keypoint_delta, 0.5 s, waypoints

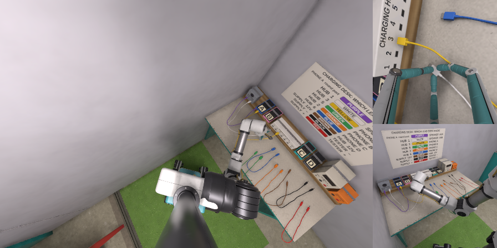R 589 1119 347, 51 86 9, -84 51 -16, 12, tips 0 -10 198, 12 4 199, -13 5 199. Base. Camera 1142, 0 93 36, 100 0 0

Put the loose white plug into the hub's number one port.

R500470502489506500509494503t500500500i493499498m506499498 B500500500
